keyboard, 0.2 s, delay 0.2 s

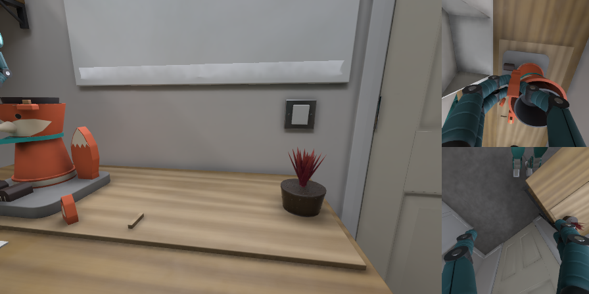R 316 -181 26, 0 100 0, -69 0 72, 126, tips 0 -75 146, 12 74 147, -12 74 147. L -493 -22 442, -2 100 -8, 10 8 99, 9, tips 0 12 143, 12 -14 145, -12 -14 145. Base. Head 46 13. Camera 226, 0 22 97, 100 0 0

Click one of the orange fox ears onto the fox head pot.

L> f5 x9
